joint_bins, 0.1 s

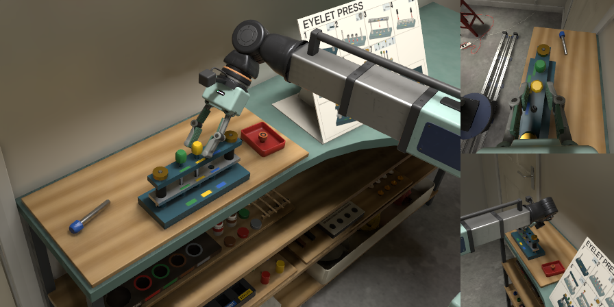R joints -9 89 101 101 43 -91 -92, 675 253 137, -12 67 -73, 98 19 1, 32. Torso joints 641. Camera 59 795 842, 53 -54 -66, -67 -74 7

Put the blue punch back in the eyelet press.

128 131 128 128 128 126 130 84 128
